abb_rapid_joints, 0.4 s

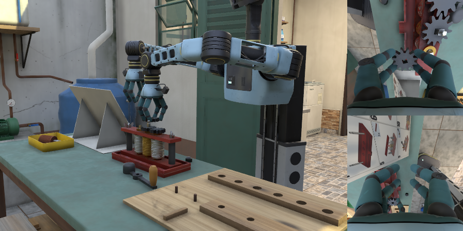R joints 106 51 -98 97 -79 93 23, 495 -234 219, 0 1 -100, -92 -39 0, 20, tips 19 -18 131, 19 18 131, -19 18 131, -19 -18 131. L joints 102 5 -103 77 -76 82 92, 477 -40 164, 0 0 -100, 93 38 0, 36, tips 18 25 130, 19 -27 131, -19 -26 130, -19 26 130. Torso joints 742. Base. Camera 829 1156 363, -34 -93 -15, -94 35 0
T_ROB_R: MoveAbsJ [106.1,50.9,-98.2,96.9,-79.5,92.7,22.8], vmax, fine, tool0;
T_ROB_R: g_MoveTo 20.2;
T_ROB_R: Set_thumb [18.9,-18.4,131.0];
T_ROB_R: Set_index [18.6,18.1,130.6];
T_ROB_R: Set_middle [-18.6,18.3,130.8];
T_ROB_R: Set_ring [-18.6,-17.6,131.4];
T_ROB_L: MoveAbsJ [102.2,5.3,-102.7,76.9,-75.6,81.7,91.5], vmax, fine, tool0;
T_ROB_L: g_MoveTo 35.7;
T_ROB_L: Set_thumb [18.4,25.1,129.8];
T_ROB_L: Set_index [18.6,-26.8,130.5];
T_ROB_L: Set_middle [-18.6,-25.6,130.4];
T_ROB_L: Set_ring [-18.6,26.0,130.3];
Set_torso [742.0];
Set_base [0.0,0.0,0.0];

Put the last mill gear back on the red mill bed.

T_ROB_R: MoveAbsJ [106.1,51.0,-98.2,97.1,-79.5,92.7,22.9], vmax, fine, tool0;
T_ROB_R: g_MoveTo 20.8;
T_ROB_R: Set_thumb [18.9,-18.6,130.8];
T_ROB_R: Set_index [18.6,17.8,130.4];
T_ROB_R: Set_middle [-18.6,18.6,130.5];
T_ROB_R: Set_ring [-18.6,-17.5,131.5];
T_ROB_L: MoveAbsJ [101.1,5.0,-102.5,65.0,-75.3,84.4,80.4], vmax, fine, tool0;
T_ROB_L: g_MoveTo 20.8;
T_ROB_L: Set_thumb [18.5,12.6,126.1];
T_ROB_L: Set_index [18.6,-4.8,123.5];
T_ROB_L: Set_middle [-18.6,-6.8,124.4];
T_ROB_L: Set_ring [-18.6,5.4,123.4];
Set_base [0.0,-0.1,0.0];
